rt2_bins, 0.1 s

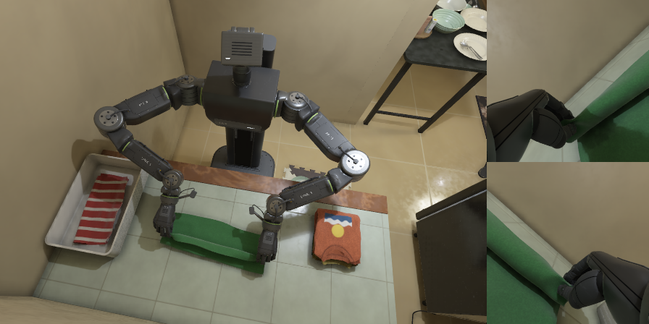R 585 -166 914, 42 -1 -91, 91 -3 42, 0, tips 17 37 102, 18 50 107, 4 45 106, -11 39 102, -23 41 92. L 608 177 913, 41 -2 -91, -91 3 -41, 0, tips 14 -38 101, 18 -51 107, 3 -49 106, -11 -40 102, -23 -42 91. Base. Camera 760 122 1909, -46 -7 -89, -18 98 2

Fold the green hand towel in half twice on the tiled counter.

0 128 128 128 128 128 128 255 128 128 128 128 128 128 128 128 128 128 128 128 128 128 128 128 128 128 128 128 128 255 128 128 128 128 128 128 128 128 128 128 128 128 128 128 128 128 128 128
